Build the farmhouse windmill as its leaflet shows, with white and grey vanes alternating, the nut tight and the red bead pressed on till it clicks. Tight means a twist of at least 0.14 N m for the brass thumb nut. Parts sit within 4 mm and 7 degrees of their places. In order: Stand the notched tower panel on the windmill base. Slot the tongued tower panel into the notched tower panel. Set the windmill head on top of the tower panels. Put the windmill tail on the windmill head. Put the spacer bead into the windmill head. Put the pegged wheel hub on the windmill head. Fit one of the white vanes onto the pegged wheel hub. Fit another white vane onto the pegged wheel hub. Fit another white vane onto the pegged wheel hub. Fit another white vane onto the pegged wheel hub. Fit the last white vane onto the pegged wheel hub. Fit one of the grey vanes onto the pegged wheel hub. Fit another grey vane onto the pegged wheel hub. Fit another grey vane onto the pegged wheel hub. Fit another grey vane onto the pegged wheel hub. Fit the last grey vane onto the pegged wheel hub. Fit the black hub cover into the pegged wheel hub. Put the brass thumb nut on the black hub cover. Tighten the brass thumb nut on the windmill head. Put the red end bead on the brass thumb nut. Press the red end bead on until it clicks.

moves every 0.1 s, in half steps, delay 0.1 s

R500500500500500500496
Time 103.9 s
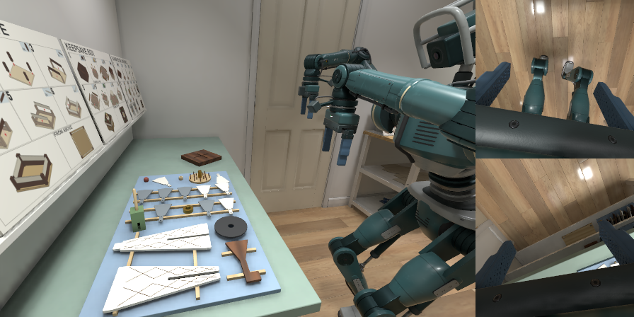C521 R574543494501600500496500400110e638478532 L568556399500600500504500600110e588516328

R500498516498508502500 L502498488504500502500
R503494542496520504500 L503492468508502504500
R508494574492534506500 L510488444516504508500
R515500602488548506500 L522486423522506511500
R523516615482556506500 L538486413520506511500
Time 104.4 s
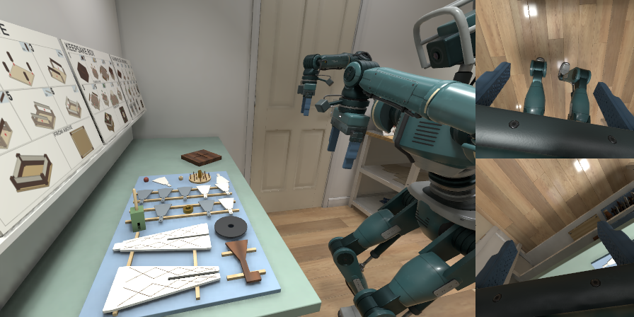C521 R574542502498600497483497402106e643482537 L569555393497600506506494600110e593518319

R531534611478558507500 L552488415512504506500
R526552589478550503500 L550488425
R518562560480536499500 L536486435494498496500
R511564542482530496500e527582525 L524484439490498494500
R505574530482528496500e520556513 L520478433488498492500
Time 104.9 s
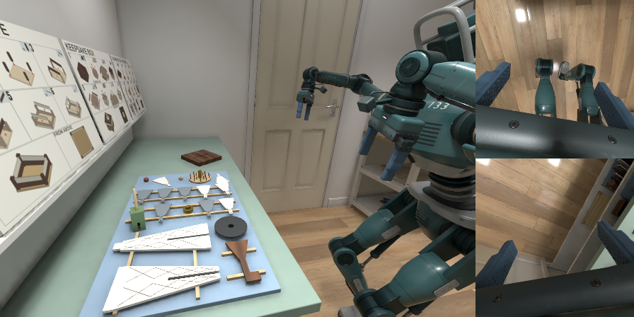C521 R580552527490598481442479422106e659507553 L581552372492598516509485598110e614522299

R494596510478526497500e508540508 L516468418484496490500
R482612488476522495500e490558510 L510464412482494490500
R467610467478516493500 L502468428484496492500
R457600451482508492500e446658501 L499478452490498494500
R448592435486502492500e429664482 L499490476494498496500
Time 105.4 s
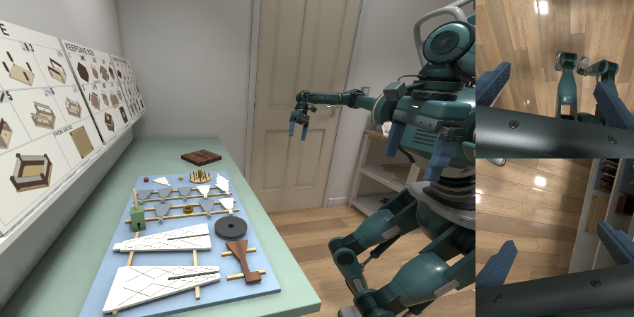C521 R577577527489593464425468442106e658527556 L585544352498600503505497600110e623521294

R440580420490498492500e415638464
R438564410494494494500e411606452
R437558404498492494500
R435548400500490496500
R435538398502488498500
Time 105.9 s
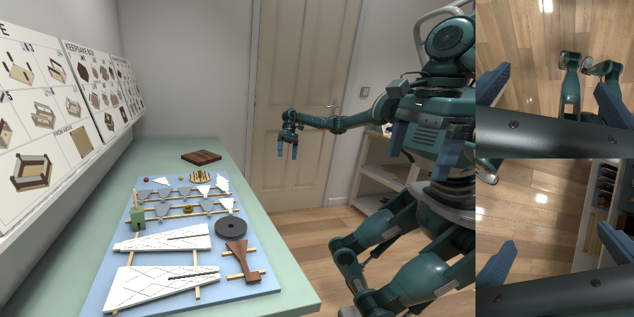C521 R561599503497590456425469442106e636561546 L585543349500600500504500600110e623521294

R439528396506486500500
R441522394508484500500
R441516392512484502500
R441510392514484504500
R443502389516482508500
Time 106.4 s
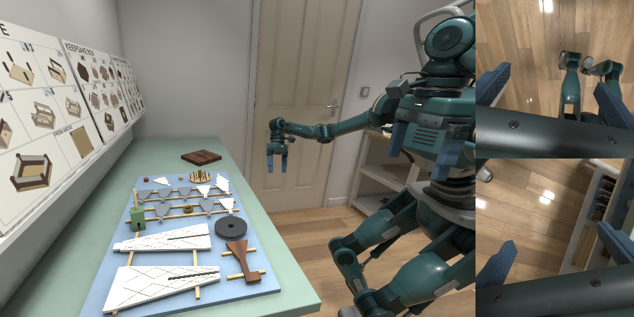C521 R545605474504593463434474430106e612569527 L584543349500600500504500600110e623521294

R445496391518482510500
R447490391522482511500e431478402
R449484389526480515500e437470394
R453478389529480521500
R453470391531480525500
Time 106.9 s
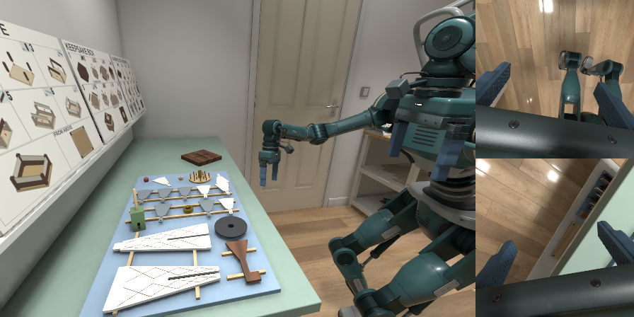C521 R531603444499598483450484415106e592563500 L584543349500600500504500600110e623521294

R455464393535482529500 L500500500
R459460401535482531500
R468464421527486529500
R479472447519490524500
R489486476
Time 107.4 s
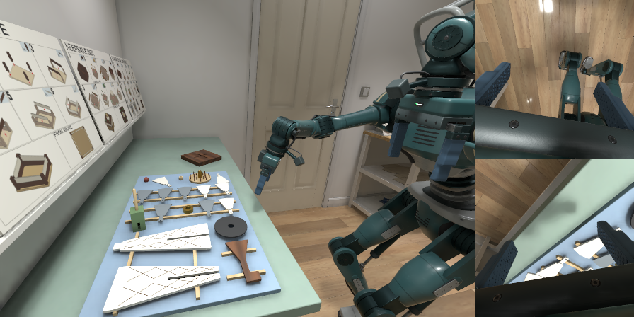C521 R521594419474596508466499406106e584550472 L584543349500600500504500600110e623521294

R496496494502498504500
hold
hold
B501500501
B507499506
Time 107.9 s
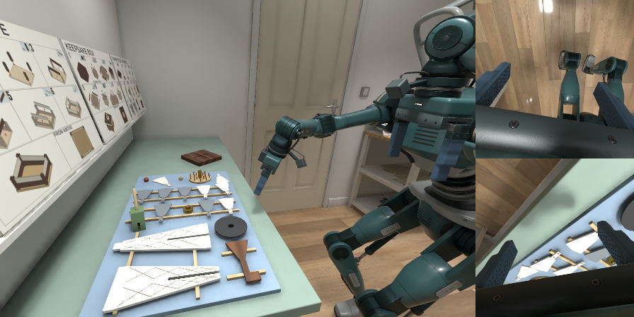C521 R520593417471595510468500405106e584548469 L584543349500600500504500600110e623521294

B517498515
B528496524
B538495533
B547495540
B554494547
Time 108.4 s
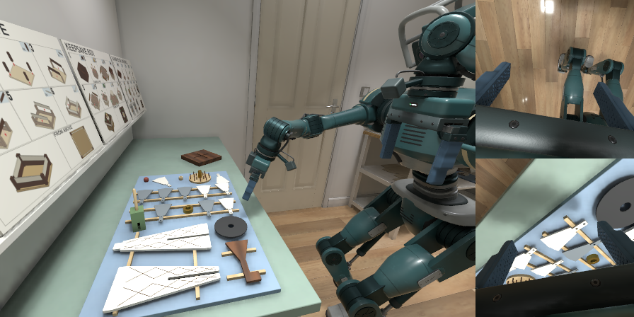C521 R508593407470595508475500403106e570548465 L577542345500600500496500600110e621521293

B561494553
B565494556
B567494558
B567493559
B566494558
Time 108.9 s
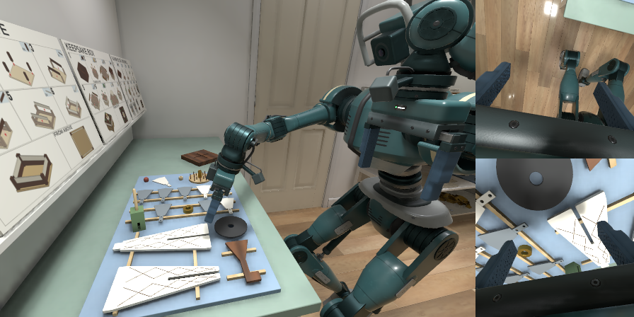C521 R480593377469595501496500400106e531548447 L561543330500600500476500597110e614521289

B564494555
B559494551
B552494546
B544495539
B536496531
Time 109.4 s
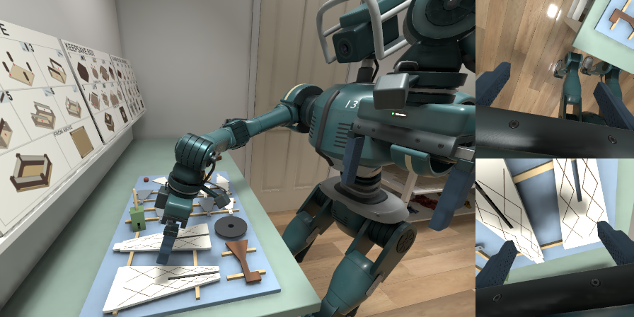C521 R460593345470595496515500401106e496548422 L548543314500600500458500591110e609521283

B526497523
B515498514
hold
hold
hold
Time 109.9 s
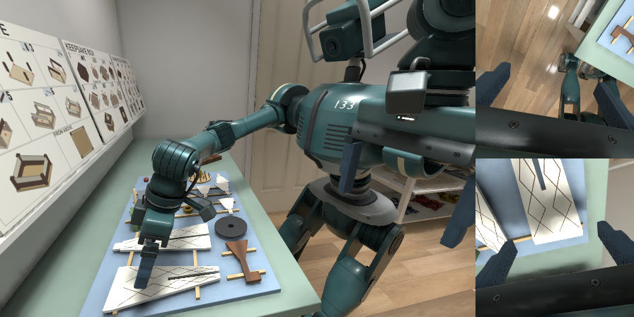C521 R455593334470595494521500402106e484548411 L546543308500600500452500588110e607521281

hold
hold
R498522500
R496544500
R494554502
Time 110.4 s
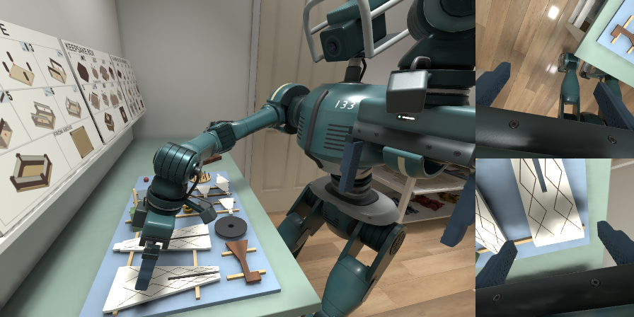C521 R455596334470595494521500402106e484549411 L546543309500600500452500588110e607521281

R496550502500500498500
R498530500
R500512500
hold
hold
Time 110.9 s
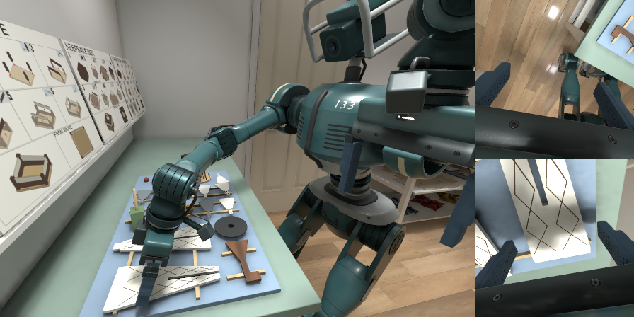C521 R455604334471595494521500402106e486552411 L546543308500600500452500588110e607521281

R496510500
R492522500
R492526500
R494520498500500502500
R496510498
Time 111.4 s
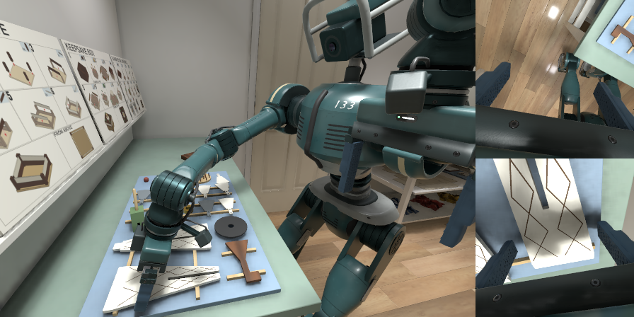C521 R453608334470595494521500402106e486553411 L546543308500600500452500588110e607521281

R498504500500500500460
R500500500500500500460
R500500500500500500460
R500500500500500500460
R500500500500500500460
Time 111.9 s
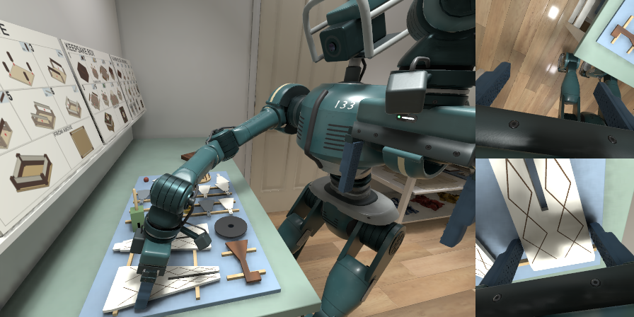C521 R453609334470595494520500402088e487554411 L546543309500600500452500588110e607521281

R500500500500500500490
R500498500500500500490
R500488500500500500490
R502476496496498498500
R511466474478492491500
R519460451456488483500
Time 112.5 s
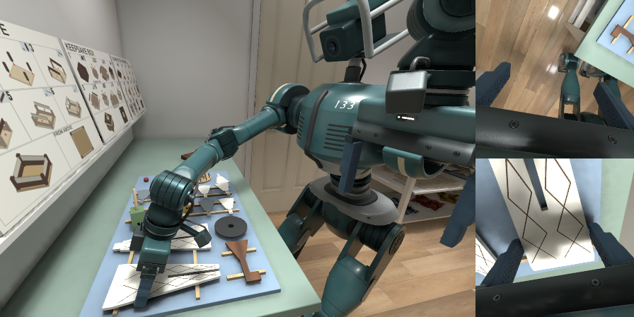C521 R453607334470595493521499402086e486553411 L546543308500600500452500588110e607521281

R518448441441486480500e479530549
R514434444435486478500
R507414452431488480500
R497396464429492482500
R483382480430496484500
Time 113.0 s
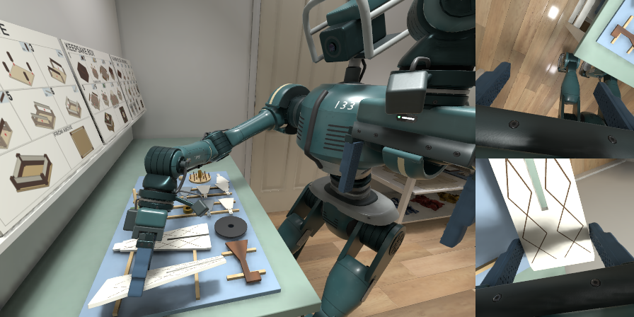C521 R457590320491582443527447419086e481559423 L546543308500600500452500588110e607521281

R472372495430500486500e497534548
R462370513434504488500e501532542
R455370527436506490500e503530538
R449374541440508492500
R447382551444510494500
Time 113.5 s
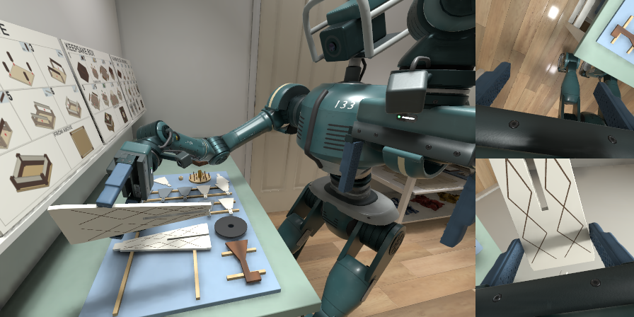C521 R450560320498539408517410461086e479567435 L546543308500600500452500588110e607521281

R446388561448512493500
R446396569450512495500
R444402580452512495500
R444408588456514495500e512522514
R445412596456516493500
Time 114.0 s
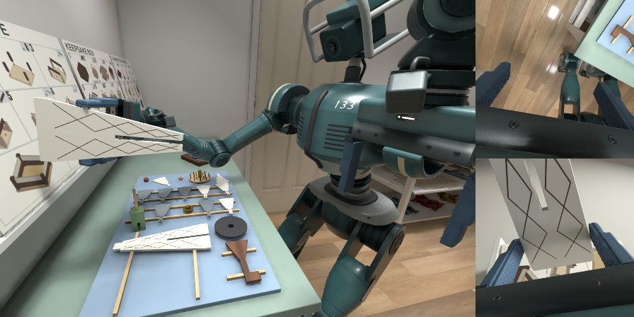C521 R436530335489491401510401508086e480572443 L546543308500600500452500588110e607521281

R447420597456516493500
R447428605458518495500
R449434609460518495500
R451442615462518493500
R453448619462518493500
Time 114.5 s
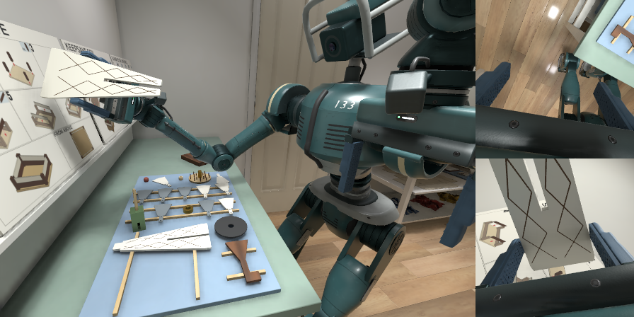C521 R419507365471452417509412547086e483577445 L546543309500600500452500588110e607521281

R455456625462520493500
R461462625464520493500
R463470629464520491500
R466476633464520489500
R470486633466518489500
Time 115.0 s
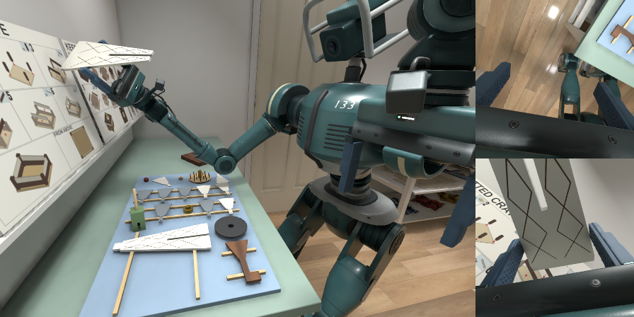C521 R407495399454431444514432572086e486581447 L546543308500600500452500588110e607521281

R472492635466520489500
R476500637466520487500
R480508637466520485500
R484516636466520485500
R488524636466518483500
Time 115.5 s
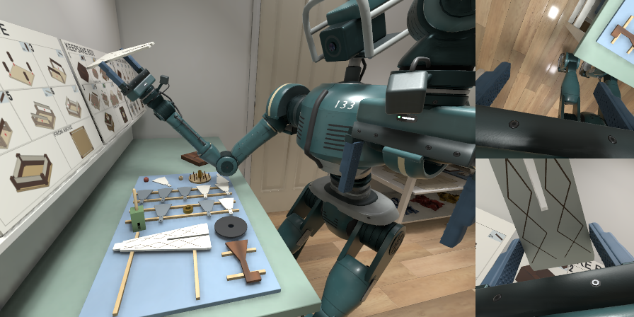C521 R400494431440425473520453586086e489585452 L546543308500600500452500588110e607521281

R492534634467518481500
R496540632467518479500
R499550630467518477500
R503560626467516475500
R509570622467516473500e542506567
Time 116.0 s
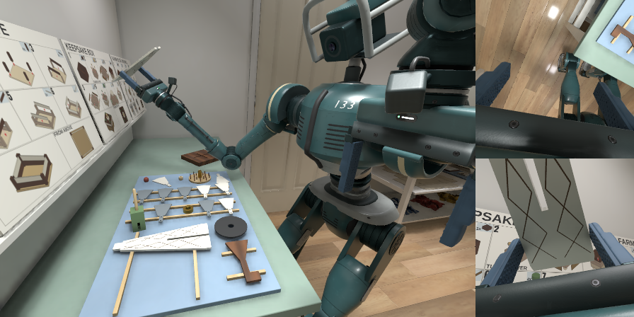C521 R397503471424436510530478593086e494587477 L546543309500600500452500588110e607521281

R513574616467516471500e543506555
R519582610467516469500e545506553
R525590603469514467500e549506551
R533596597469514465500e553506545
R538598591469514465500e553504537
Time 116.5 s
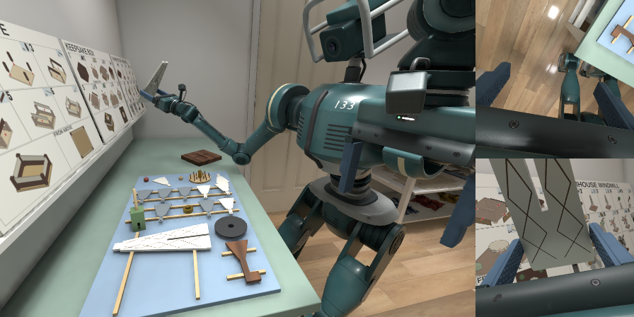C521 R401525502413466536540496592086e507589493 L546543308500600500452500588110e607521281

R546604583467514463500e555506531
R554608577469512461500e555506527
R564606568471512459500e555506523
R572604564471514459500e552506517
R580600558471514459500e550506511
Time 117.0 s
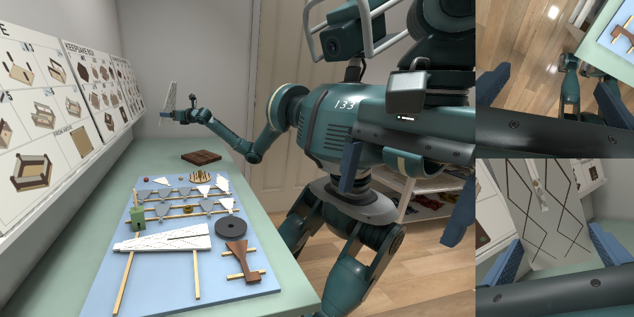C521 R414552524414510550551504586086e522590502 L546543309500600500452500588110e607521281

R587596552473516459500e548506509
R597590545473516459500e546504507
R597580539475516461500e542502505
R563548524485510474500e524500503
R520516509496504490500
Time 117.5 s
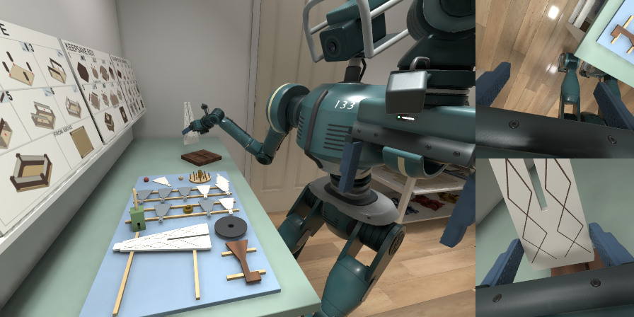C521 R438577538433552553564503577086e535592504 L546543309500600500452500588110e607521281

hold
hold
R518526506496504494500
R534552511494506488500
R526552509496504490500
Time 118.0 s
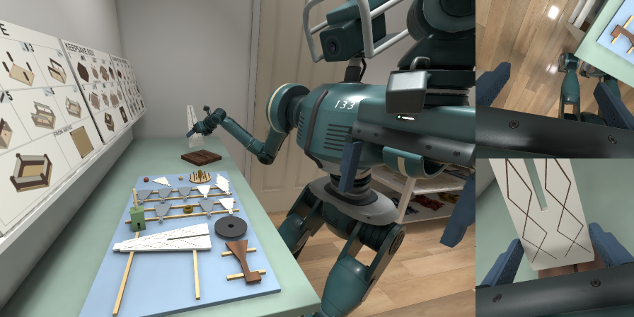C521 R441579539437557553565501576086e537592504 L546543309500600500452500588110e607521281

R510534502
R500516498
hold
hold
hold
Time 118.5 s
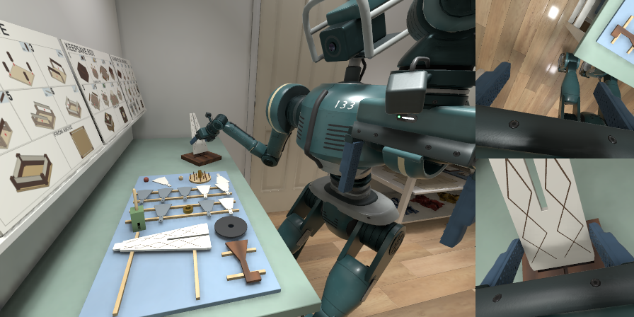C521 R446589540442562553567499574086e541593503 L546543308500600500452500588110e607521281

hold
hold
R500498502
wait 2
R502500500
hold
R500502500
R500506500
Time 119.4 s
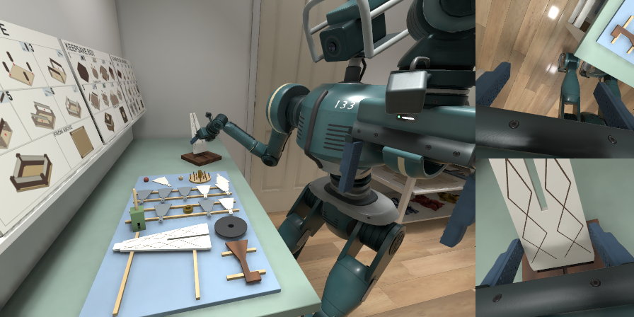C521 R446588541442561553567500574086e541593503 L546543309500600500452500588110e607521281

R502510498
R502510498500500498500
R502510498
R502510498500500498500
R502510500
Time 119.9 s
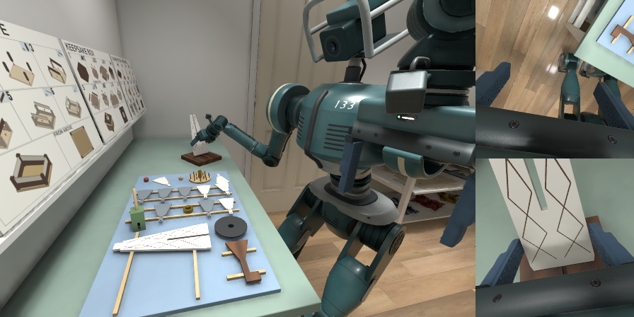C521 R446591540442562553567499574086e542594502 L546543309500600500452500588110e607521281

R500508500
R500506500
R500504500
R498502502e496504494
R496502502
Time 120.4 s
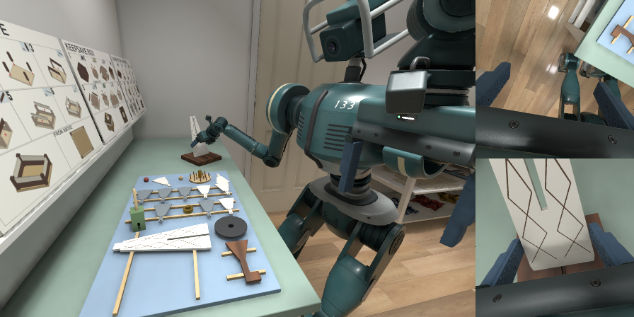C521 R446593540443562553567499574086e543594502 L546543309500600500452500588110e607521281

R496500502
R498500502
R502500500506500506500
R504498496510500512500
R506498494512500514500
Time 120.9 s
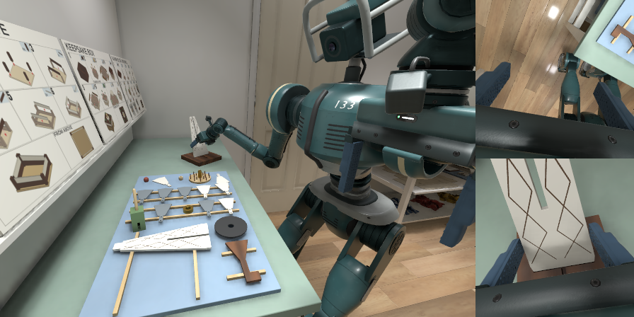C521 R446593541441559555567499574086e543595501 L546543309500600500452500588110e607521281

R508498494512500512500
R508498494512500512500
R506500494512500512500
R506500494510500512500
R508500494510500512500
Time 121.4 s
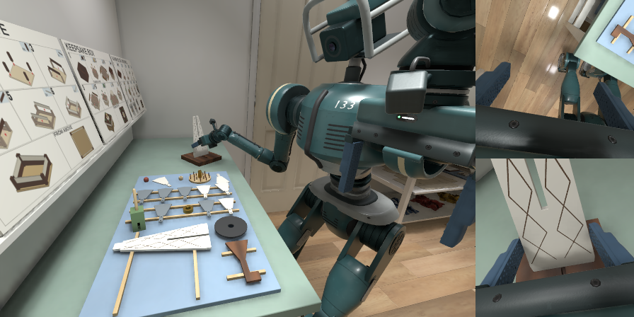C521 R448593539435546560567498574086e550598496 L546543308500600500452500588110e607521281

R508500494510500512500
R508500494512500512500
R506500494510500512500
R506504496506500508500
R504508496
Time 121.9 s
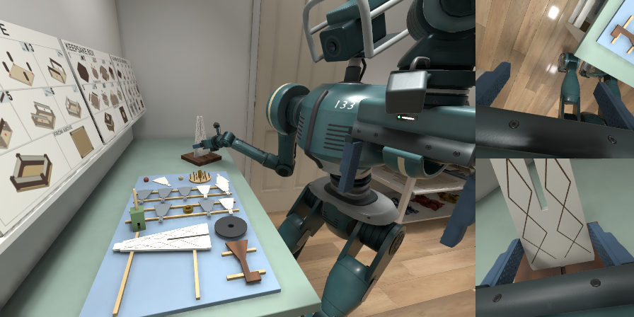C521 R449593538431534564567499574086e556600489 L546543308500600500452500588110e607521281

R502510498
R500508500e500504490
R500508500
R500510500
hold
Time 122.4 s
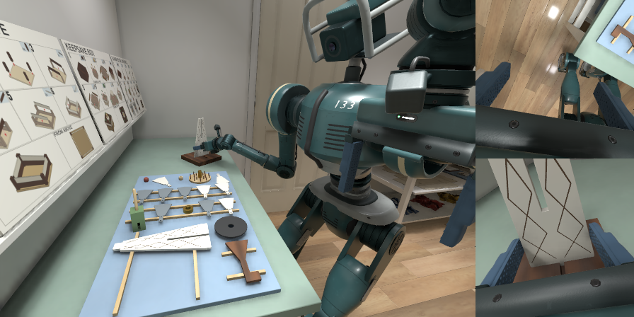C521 R450595537430532564567499574086e557601486 L546543309500600500452500588110e607521281

R500504500500500500500
hold
hold
R500500500500500500500
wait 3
R500500500500500500516
hold
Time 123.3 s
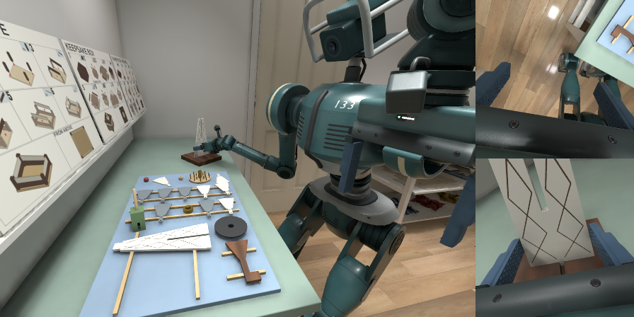C521 R450595537430531564567498574086e557601486 L546543308500600500452500588110e607521281

hold
hold
R502500498
R510498494
R520494485
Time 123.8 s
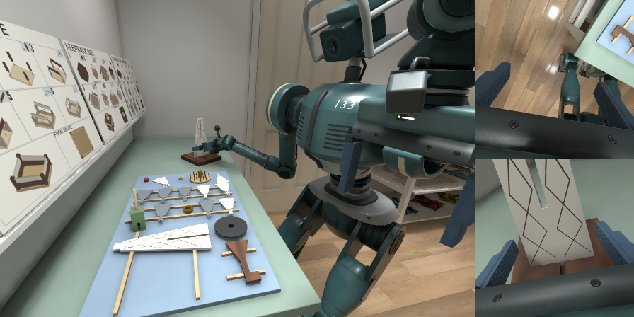C521 R450595537430531564567498574102e558601485 L546543309500600500452500588110e607521281

R527490475
R531482463494498498504
R524468443480488493500
R512458420464476487500e499480548
R495452396453468479500e464480565
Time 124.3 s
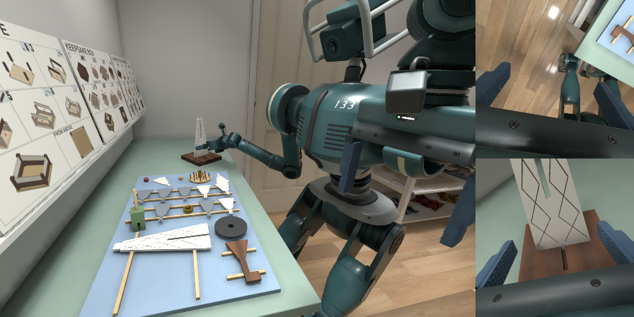C521 R457591528429537560565502576106e564600485 L546543308500600500452500588110e607521281

R487452376451462475500e428482570
R480456368455460473500e402484561
R478464367461462473500e385484547
R476472367471464473500e383470547
R476480365477466473500e394440569
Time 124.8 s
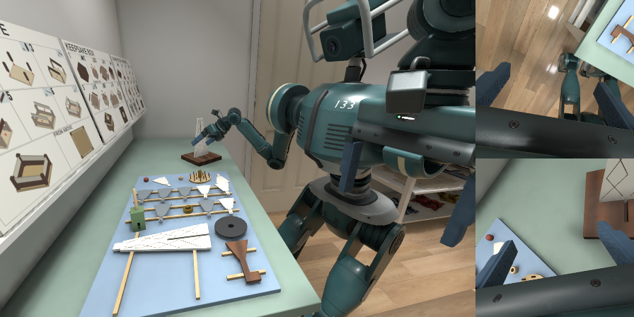C521 R455580500427566520543522587106e545595500 L546543309500600500452500588110e607521281

R476488365483470472500e400410583
R478496365489470472500e394392575
R483502372493474474500e389396547
R489506380497476474500e389398523
R493508398501480478500e402410503
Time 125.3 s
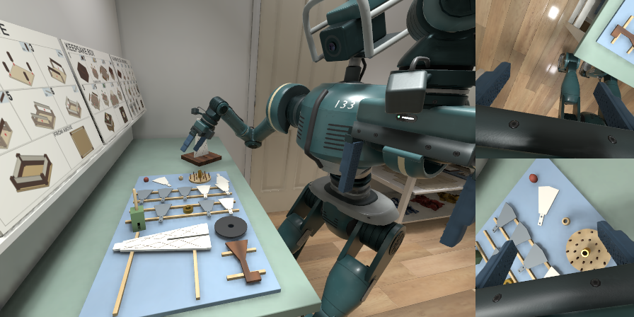C521 R449578461447584489522527594106e516573517 L546543309500600500452500588110e607521281

R496508418502484482500e420430486
R496510426502486484500
R496512420504486482500
R499516402505482478500
R503520386507478476500e421518390
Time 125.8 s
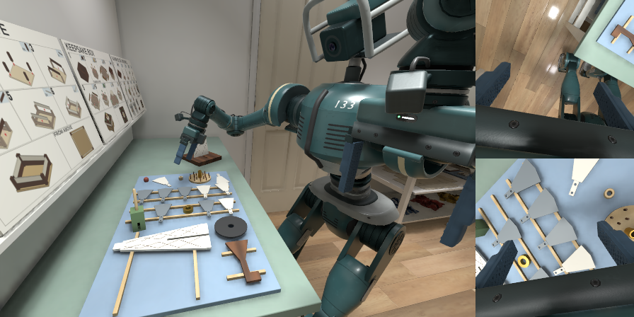C521 R449581438466593485512520597106e494561509 L546543309500600500452500588110e607521281

R509522380509478474500e423488394
R513524378511478472500e427468394
R519526377511478470500e437460392
R521526379511480470500e447452389
R525528381511480468500e459452381
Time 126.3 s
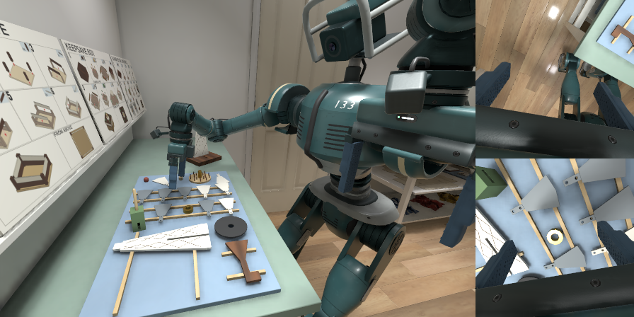C521 R451587409490599490498510599106e474558479 L546543309500600500452500588110e607521281

R527530381511482468500e475462371
R531530381511482468500e494482360
R533532389509484470500e510496362
R532540419507488476500
R525544451504492484500
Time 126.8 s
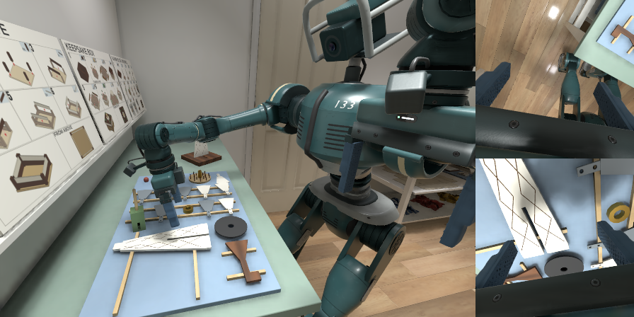C521 R460595375523597505480500598106e470550443 L546543308500600500452500588110e607521281

R517542480
R510532494
R504516502
hold
hold
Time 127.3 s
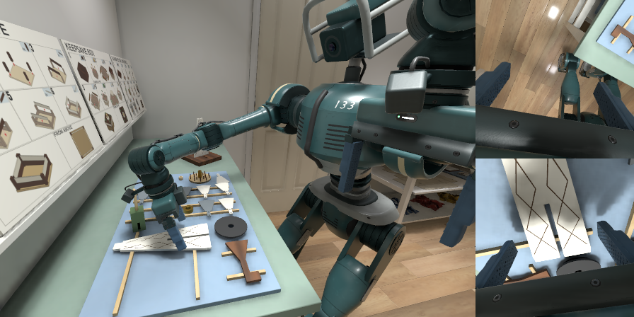C521 R465604369530595508476500597106e473554435 L546543309500600500452500588110e607521281

hold
hold
hold
R498502498
hold
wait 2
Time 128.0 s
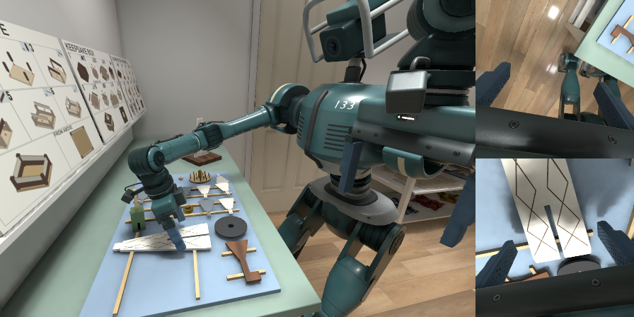C521 R464604369530595507476500597106e473554435 L546543308500600500452500588110e607521281

R504510502
R508522502502500498500
R508526504
R506520502
R504512502
R502504500500500500460
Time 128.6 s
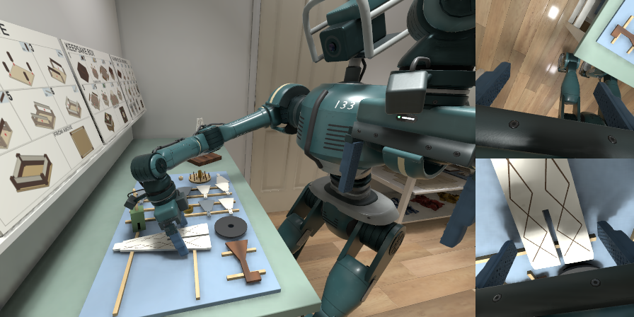C521 R466608369531595508476499597106e474556435 L546543308500600500452500588110e607521281

R500500500500500500460
R500500500500500500460
R500500500500500500460
R500500500500500500460
R500500500500500500490
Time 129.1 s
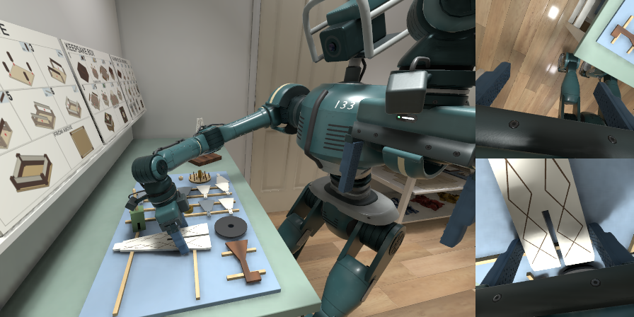C521 R466609369531595508476499597086e474557435 L546543309500600500452500588110e607521281

R500498500500500500490
R500488500500500500490
R500472498498502502500
R504442484488506518500
R503416472479510537500
R487400472471518549500
